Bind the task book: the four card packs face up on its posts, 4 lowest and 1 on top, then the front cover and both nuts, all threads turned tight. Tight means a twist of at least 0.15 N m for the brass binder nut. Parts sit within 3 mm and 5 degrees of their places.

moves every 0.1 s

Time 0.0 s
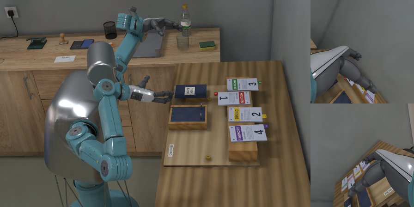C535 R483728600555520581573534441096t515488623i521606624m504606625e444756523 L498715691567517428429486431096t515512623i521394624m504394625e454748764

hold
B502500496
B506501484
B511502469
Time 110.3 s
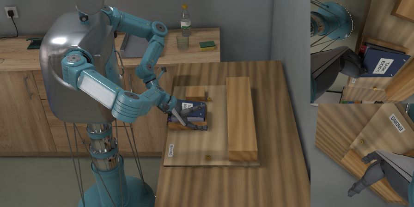C535 R526776609599501489500600501096t515490624i524600625m507603625e457720559 L493799660573530439532406493000t515462624i522449625m505448624e478747752

R510496473510513499500t500513501i500488500m500489500 L501497500t500501500m500499500
R512496462515518500500i500488500m500488500 L500497500501500500500t500501500i500498500m500498500
R512497457521523501500t500505499i500488500m500488500 L498499500504501499500t500501500i500498500m500498500
R509500457524526503500t500503498i500488500m500488500e487494489 L496500499507503498500t500505500i500493500m500494500
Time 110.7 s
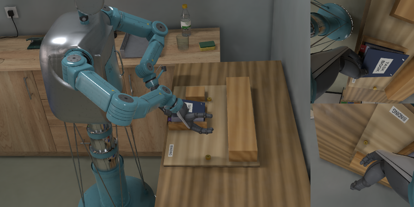C535 R530775597595504469502598517070t515503626i524586625m507590625e451719555 L493798660573530439532406492003t515464625i522447625m505446624e479747752

R506501462525526506500t500507499i500488500m500488500 L496501500509503498500i500490499m499493500
R503500469526525508500t500511500i500493500m500488500 L495502500509503498500t500503500i500490500m499495501
R499501478527524510500t500511500i500495500m500489500 L493502500508502500500i499496500m499497501
R497502485527523511500t500511500i500497500m500494500 L492502501507501503500
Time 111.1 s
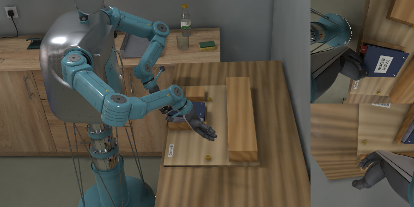C535 R531777580573533441506583555046t515513625i524573625m507574626e448716551 L491799660571537440529407478016t515468625i522437625m505439625e480745747

R496502492528521512500t500510500m500497500 L490504501507501505500i499501500
R495503498528520513500t500508499i499494499m500495498 L489507501506500505500i500501500
R494504504528520513500t500501500i500499500m500499500 L487509501503500503500i500501500
R495506509529520514500t500501500 L487511501
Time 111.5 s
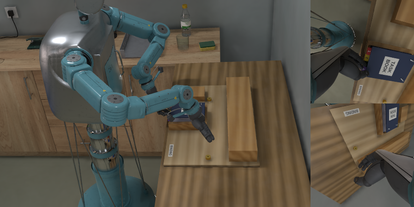C535 R528779578549564442512561578032t515522624i523569625m507569625e447715550 L487802661569545443534411471015t515468625i521438625m504439625e481746744

R496508514529519514500t501512498i500495499m500495499 L486508502500502501500
R498513517529518514500t500502500i500501500m500501500 L485503503500503501500
R500527519529516513500 L488493503500507500500
R502539519527515512500e510525512 L493484503500510500500
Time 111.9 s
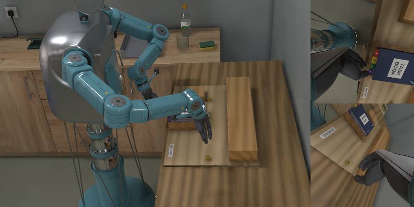C535 R526787586517594470529525593028t515526624i524569625m507569625e449720553 L480803662565546440533411469015t515468625i521439625m504439625e480747744

R503546516523513510500e512530516 L502473506501511501500
R504545513519510508500e510530518 L512466512501508502500
R504530510514508505500 L525468520502501503500
R503514507509506504500 L534476527504494504500
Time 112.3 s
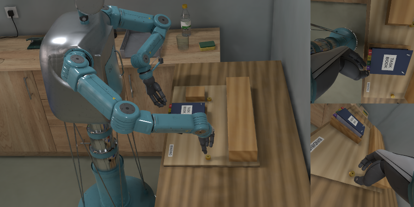C535 R527804593502600496541503591032t515524624i524570625m507570625e453732560 L484791667558549434532413464015t515468625i521439625m504439625e484736752

R502504504505503502500 L539479530505490505500
R501501501 L541480531505489505500
L541479531504489505500
L540479531504489505500
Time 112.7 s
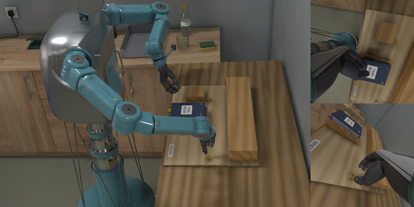C535 R527805594500600500544500590032t515524624i524570625m507570625e454733561 L501783680562557447544418464015t515468625i521439625m504439625e483724763

L540479531505489505500
L538481530505490504500
L530486524503491503500
L520493519501491502500
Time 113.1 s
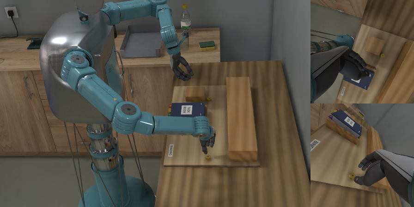C535 R527805594500600500544500590032t515524624i524570625m507570625e454733561 L516775693565564459554423467015t515468625i521439625m504439625e482717769

L512501521500486502500
L508507527499479503500
L506512534496470504500
L505514540494463506500
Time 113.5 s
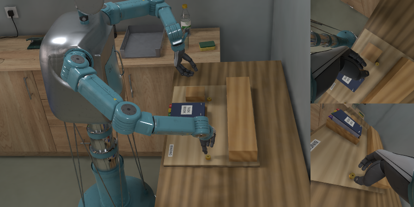C535 R527805594500600500544500590032t515524624i524570625m507570625e454733561 L520777704572566478565425486015t515468625i521439625m504439625e479718774

L502513541492460509500
L499510538490459511500
L496507531488460513500
L494506523486461514500e485500517
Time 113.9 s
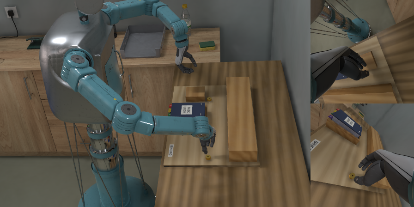C535 R527805594500600500544500590032t515524624i524570625m507570625e454733561 L520782721564576509569438537015t515468625i521439625m504439625e471721782

L494506515484462515500
L495508509482463517500
L497511503480465518500
L500512499478467518500
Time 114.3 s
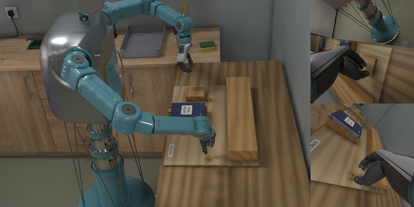C535 R527805594500600500544500590032t515524624i524570625m507570625e454733561 L516786726537592515548468582015t515468625i521439625m504439625e466722787

L505510495475469518500
L509505493474471518500
L514496492473474516500
L516488492473477514500
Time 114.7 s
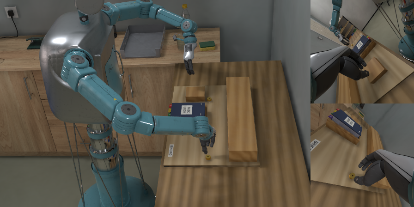C535 R527805594500600500544500590032t515524624i524570625m507570625e454733561 L519788722510599489511510599015t515468625i521439625m504439625e462728789

L514486494478483511500
L510488496485489507500
L506493498492494503500e500500500
L502498499497498501500
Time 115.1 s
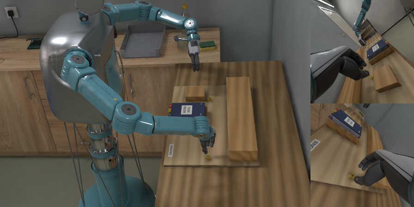C535 R527805594500600500544500590032t515524624i524570625m507570625e454733561 L523784720504594467491533594015t515468625i521439625m504439625e461731789

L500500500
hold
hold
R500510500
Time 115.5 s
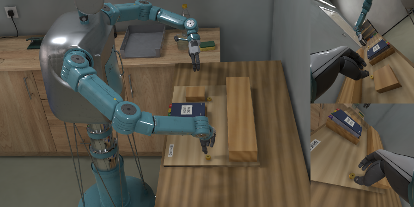C535 R527805594500600500544500590032t515524624i524570625m507570625e454733561 L523783720503594466490534594015t515468625i521439625m504439625e461731789

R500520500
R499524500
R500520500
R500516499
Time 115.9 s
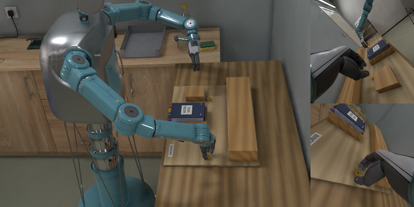C535 R527814594500600500544500590032t515524624i524570625m507570625e455738565 L523783720503594466490534594015t515468625i521439625m504439625e461731789

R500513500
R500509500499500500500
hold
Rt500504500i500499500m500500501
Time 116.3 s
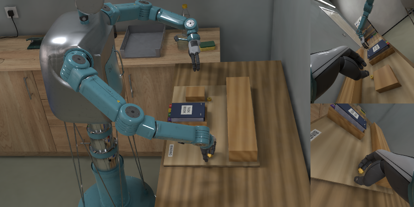C535 R527816595500600500544500590033t515524624i524571625m507572625e455740567 L523783720503594466490534594015t515468625i521439625m504439625e461731789

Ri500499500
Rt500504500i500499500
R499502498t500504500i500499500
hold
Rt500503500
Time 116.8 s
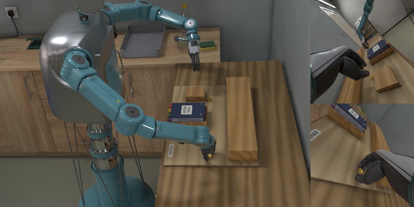C535 R527816595500600500544500590028t515529624i524572626m507572626e455740567 L523783720503594466490534594015t515468625i521439625m504439625e461731789

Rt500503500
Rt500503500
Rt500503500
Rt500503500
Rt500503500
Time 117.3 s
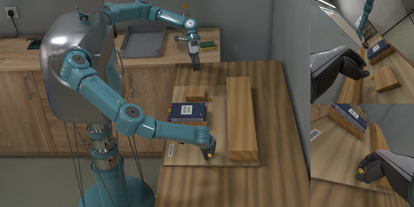C535 R527816595500600500544500590024t515533624i524572626m507573626e455740567 L523783720503594466490534594015t515468625i521439625m504439625e461731789

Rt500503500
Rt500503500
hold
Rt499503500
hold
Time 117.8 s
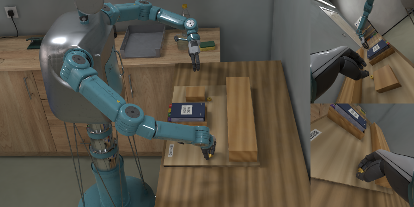C535 R527816595500600500544500590020t516537624i524572626m507573626e455740567 L523783720503594466490534594015t515468625i521439625m504439625e461731789

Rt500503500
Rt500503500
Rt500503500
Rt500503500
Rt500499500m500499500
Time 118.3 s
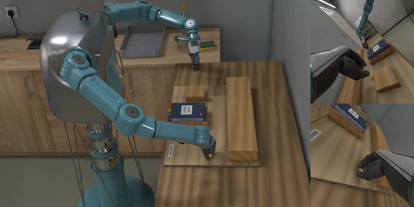C535 R527816595500600500544500590016t515541624i524572626m507573626e455740567 L523783720503594466490534594015t515468625i521439625m504439625e461731789

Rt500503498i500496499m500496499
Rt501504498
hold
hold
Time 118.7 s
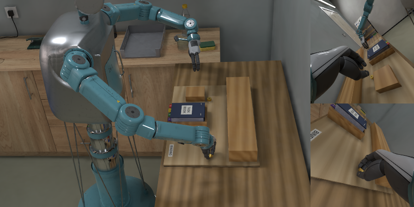C535 R527816594500600500544500590015t515542624i524570625m507572625e455740567 L523783720503594466490534594015t515468625i521439625m504439625e461731789

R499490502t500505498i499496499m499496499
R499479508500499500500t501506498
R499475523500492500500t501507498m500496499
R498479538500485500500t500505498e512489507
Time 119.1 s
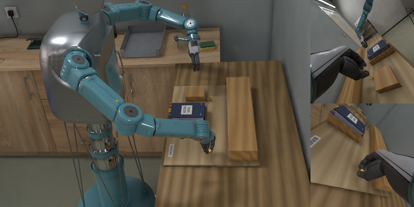C535 R527810598500600500540500592011t516544623i524568624m506571625e455737564 L523783719503594466490534594015t515468625i521439625m504439625e461731789

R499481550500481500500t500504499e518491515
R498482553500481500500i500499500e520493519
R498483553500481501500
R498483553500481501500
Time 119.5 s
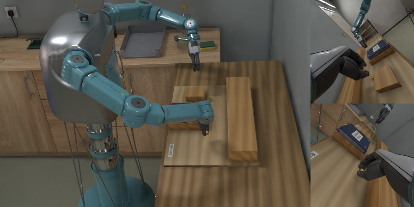C535 R526803617500600499517501599011t516544623i524568624m506571625e463734572 L523783720503594466490534594015t515468625i521439625m504439625e461730789

R498483554500481500500
R498484554500481500500
R498485550501482500500e520493537
R498487545501484500500
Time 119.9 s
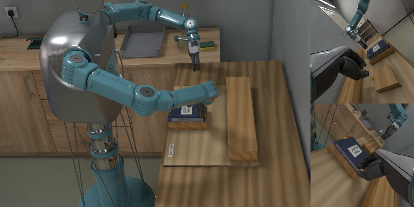C535 R525796642500600500486500599011t516544623i524567625m506571625e471732586 L523783720503594466490534594015t515468625i521439625m504439625e461730789

R499496531500489500500
R499505517500494500500
R500507506
R500503501t499504498m500495498
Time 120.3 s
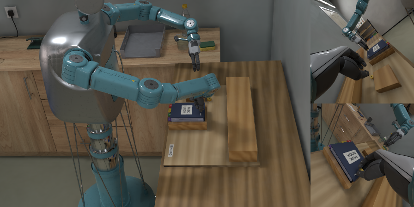C535 R524796651500600500475500597011t516544623i524567625m506571625e474732595 L523783720503594466490534594015t515468625i521439625m504439625e461730789

hold
hold
hold
R500488500
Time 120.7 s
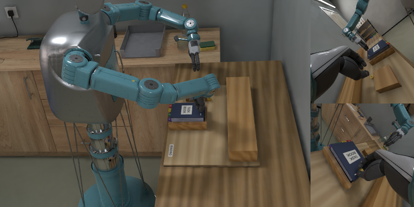C535 R524796651500600500476500597011t515544623i524567625m506571625e474732595 L523783720503594466490534594015t515468625i521439625m504439625e461731789

R500477498500502500500
R500480492500509500500
R499494485500518500500
R498509479500526500500m500494498e484500461
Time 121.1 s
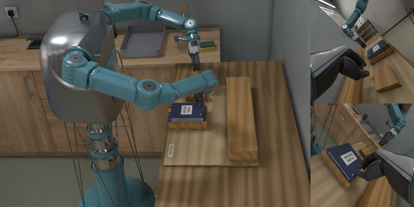C535 R524790648500600499488501599011t515544623i524567625m506571625e472729587 L523783720503594466490534594015t515468625i521439625m504439625e461731789

R498520476500530500500t499505498
R498524474500532500500t500506498i500498500
R498525475501532500500t500507498m500493498
R498524476501531500500
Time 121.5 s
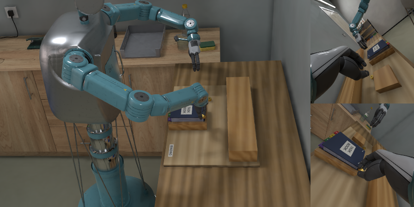C535 R524797639500600499527501596010t515544623i524567625m506571625e464731572 L523783720503594466490534594015t515468625i521439625m504439625e461731789

R498523479500528500500e488498482
R498522486500519500500t500507497m500492497
R499522492500510500500i499498500
R500522497
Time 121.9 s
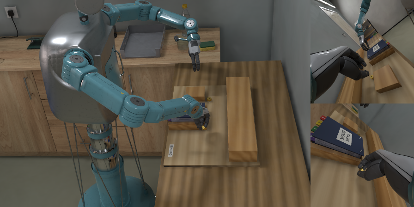C535 R523808631500600500558500581009t515544623i524566625m507571625e460732568 L523783720503594466490534594015t515468625i521439625m504439625e461731789

R500520499
R500512500
hold
hold
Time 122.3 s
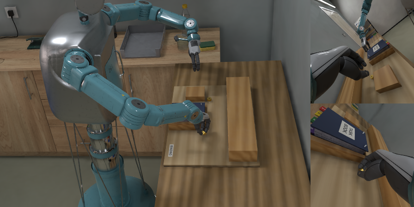C535 R523814631500600500559500581009t515544623i524566625m507571625e460735569 L523783720503594466490534594015t515468625i521439625m504439625e461731789

Rt500505498i500499499
Rt500503500i500501500m500494498
R500501500t500503499
R500503500
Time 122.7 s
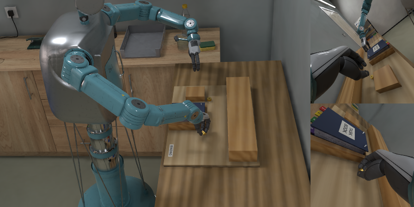C535 R523814631500600500559500581010t515543623i524567625m507570625e460735569 L523783720503594466490534594015t515468625i521439625m504439625e461731789

R500504500
R500505500t500505499i500499500m500493498
R500505500
R500504500
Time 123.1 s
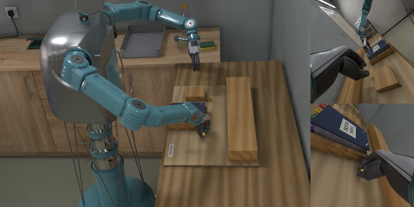C535 R523816631500600500559500581010t515543624i524566625m507570625e460736570 L523783720503594466490534594015t515468625i521439625m504439625e461731789

R500503500t500507498i500499500
Rt500509497i500498500m499493498
R500500500t500510496m499492497
Ri499497499
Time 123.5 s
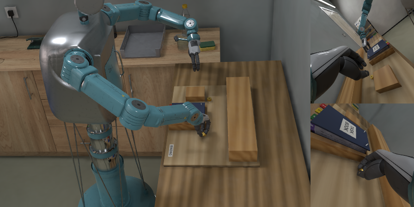C535 R523816631500600500559500581009t515544624i524565625m506570625e460736570 L523783720503594466490534594015t515468625i521439625m504439625e461731789

hold
Rm500491497
hold
hold
Rt499506498i500499500m500493498
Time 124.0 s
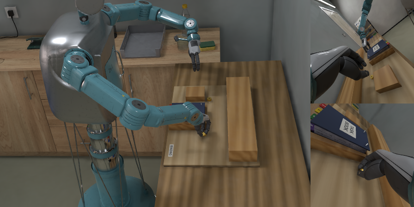C535 R523816631500600500559500581008t515544623i523565625m506570625e460736570 L523783720503594466490534594015t515468625i521439625m504439625e461731789

Rt500502499i500499500m500498499
Rt500499500i500501500m500501500
Rt500499500i500502500m500502500
Rt500498500i500503500m500502500
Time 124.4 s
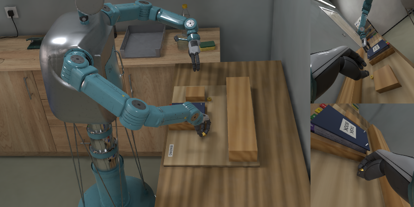C535 R523816631500600500559500581011t515543624i524566625m505571625e460736570 L523783720503594466490534594015t515468625i521439625m504439625e461731789

Rt500497500i500503500m500503500
Rt500490500i500507500m500507500
Rt500483500i500511500m501508500
Rt500484501i500508501m501505500
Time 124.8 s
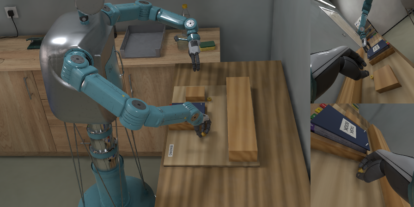C535 R523816631500600500559500581025t515535624i524573625m506577625e460736570 L523783720503594466490534594015t515468625i521439625m504439625e461731789

Ri500503501m501500500
R500497500i500498501m500497500
R500487500t500498500i500496500m500496500
R500476500i500496500m500495500
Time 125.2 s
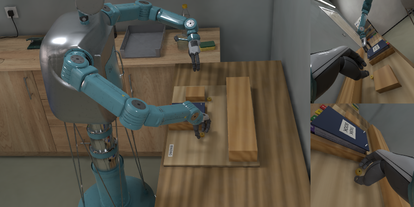C535 R523814631500600500559500581037t515524624i524575626m506577625e460735569 L523783720503594466490534594015t515468625i521439625m504439625e461731789

R500474500t500499500i500496500m500495500
R500478500501500500500m500495500
R500488500
hold
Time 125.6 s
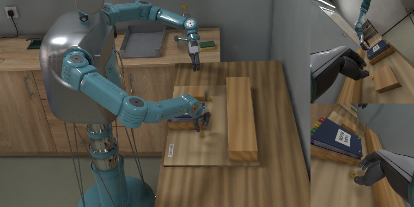C535 R523805631500600500559500581033t515524624i524571626m506572625e460731566 L523783720503594466490534594015t515468625i521439625m504439625e461731789

R500500500
hold
R500500500
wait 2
R500506501
R501516502499500500500
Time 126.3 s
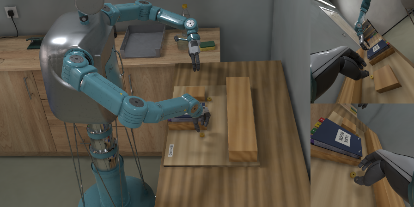C535 R523806631500600500559500581032t515524624i524571626m506570625e460732567 L523783720503594466490534594015t515468625i521439625m504439625e461731789

R502521502
R502520502
R501517501
R500515500
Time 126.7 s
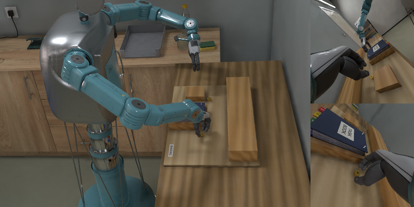C535 R524814631500600500559500581032t515524624i524571626m506570625e460736570 L523783720503594466490534594015t515468625i521439625m504439625e461731789

R500510500
hold
hold
R500500500i500498500m500499500
Rt500504500i500493500m500495500
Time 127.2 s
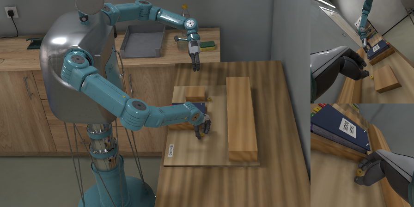C535 R524816631500600500559500581032t515523624i524571626m506570625e460738571 L523783720503594466490534594015t515468625i521439625m504439625e461731789

hold
Rt500505500i500493500m500495500
Rt500504500i500493499m500495500
Rt500504500i500493499m500495500
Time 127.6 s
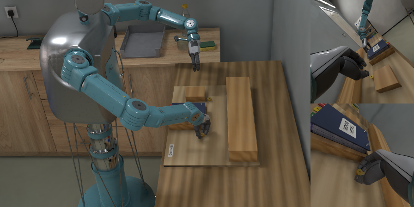C535 R524816631500600500559500581020t515528624i524562626m506564625e460738571 L523783720503594466490534594015t515468625i521439625m504439625e461731789

Rt500504500i500493500m500495500
Rt500499500i500499500m500495500
Rm500495500
Rt500503500i499496499m500499500
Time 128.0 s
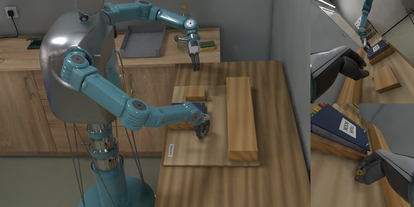C535 R524816632500600500559500581018t515527625i524560626m506559626e460738571 L523783720503594466490534594015t515468625i521439625m504439625e461731789

Rt501510498i499493499m500499499
Rt501514497i499492498m500498498
Rm500497498
Ri498492498m500495498
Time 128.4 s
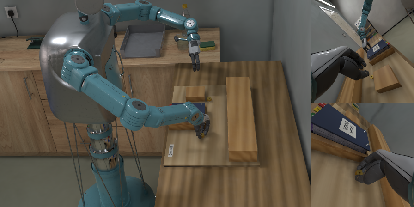C535 R524816631500600500559500581015t515529625i525558626m506559625e460738571 L523783720503594466490534594015t515468625i521439625m504439625e461731789

hold
Ri498492498
hold
Rt502513497
